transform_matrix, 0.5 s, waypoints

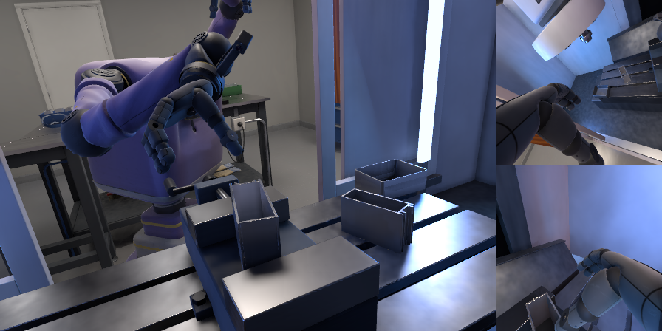R 587 -602 236, 52 -40 -76, -49 -86 13, 81, tips 17 -8 105, 26 89 107, 7 89 107. L 406 -79 460, 0 0 -100, -100 0 0, 83, tips 17 11 104, 26 -92 107, 7 -92 107. Camera 786 -907 336, -39 86 -33, 92 38 -11
right matrix: 0.702 -0.491 0.515 0.587 -0.305 -0.862 -0.405 -0.602 0.643 0.127 -0.755 0.236; gripper: 0.081; thumb: 0.017 -0.008 0.105; index: 0.026 0.089 0.107; middle: 0.007 0.089 0.107
left matrix: 0.001 -1.000 -0.001 0.406 -1.000 -0.001 0.002 -0.079 -0.002 0.001 -1.000 0.460; gripper: 0.083; thumb: 0.017 0.011 0.104; index: 0.026 -0.092 0.107; middle: 0.007 -0.092 0.107

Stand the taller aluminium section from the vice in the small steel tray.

right matrix: 0.477 -0.731 0.488 0.625 -0.561 -0.681 -0.471 -0.599 0.677 -0.048 -0.735 0.221; gripper: 0.074; thumb: 0.017 -0.005 0.105; index: 0.026 0.085 0.107; middle: 0.007 0.086 0.107
left matrix: 0.001 -1.000 0.000 0.406 -1.000 -0.001 0.001 -0.079 -0.001 0.000 -1.000 0.460
